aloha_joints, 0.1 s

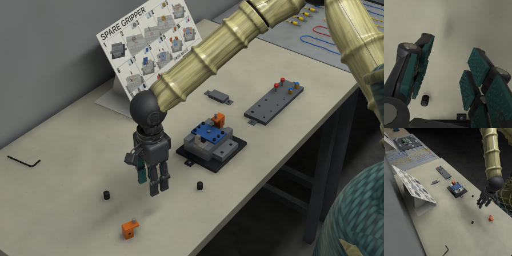R joints 127 19 45 108 -60 -56 -12, 686 -21 101, 0 -1 -100, 97 -23 0, 44. Torso joints 612. Base. Camera -110 747 1164, 51 -59 -63, -75 -66 0
[2.222, 0.340, 0.791, 1.882, -1.043, -0.973, -0.215, 0.39, 0.612, 0.000, 0.000, 0.000]

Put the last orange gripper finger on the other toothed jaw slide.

[2.203, 0.243, 0.820, 1.848, -1.008, -0.946, -0.113, 0.39, 0.612, 0.000, 0.000, 0.000]
